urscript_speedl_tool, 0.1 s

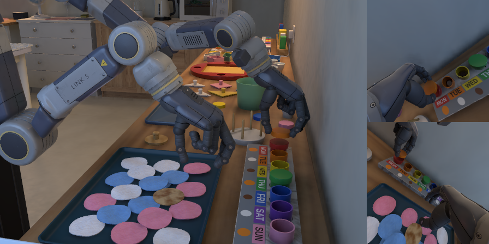R 30 301 630, 0 100 0, 98 0 -21, 48, tips 15 16 125, 23 78 125, 6 78 125, -10 41 66, -21 39 60. L 213 306 779, 0 100 0, -97 0 25, 36, tips 15 -20 124, 23 -71 125, 7 -71 125, -10 -43 56, -22 -42 50. Base. Camera 384, 0 35 94, 100 1 0

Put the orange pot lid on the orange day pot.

speedl(in_tool([0.000, 0.000, 0.000, 0.00, 0.00, 0.00]), a=5) # right
rq_move(127) # right
set_thumb([0.000, 0.000, 0.000]) # right
set_index([0.000, 0.000, 0.000]) # right
set_middle([0.000, 0.000, 0.000]) # right
set_ring([0.000, 0.000, 0.000]) # right
set_little([0.000, 0.000, 0.000]) # right
speedl(in_tool([0.128, -0.005, 0.027, -0.03, 0.00, 0.37]), a=5) # left
rq_move(199) # left
set_thumb([0.000, 0.000, 0.000]) # left
set_index([0.000, 0.000, 0.000]) # left
set_middle([0.000, 0.000, 0.000]) # left
set_ring([0.000, 0.000, 0.000]) # left
set_little([0.000, 0.000, 0.000]) # left
set_base([0.000, 0.000, 0.00])
